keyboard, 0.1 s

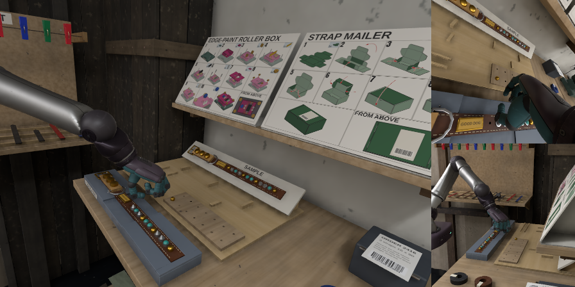R -151 358 594, 0 100 0, 94 0 33, 10, tips 18 29 106, 18 65 107, 7 43 72, -10 40 62, -21 39 56. Base. Camera 402, 2 30 95, 100 -8 0

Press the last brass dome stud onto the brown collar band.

> d13 f1 w12 ring 0 1 0
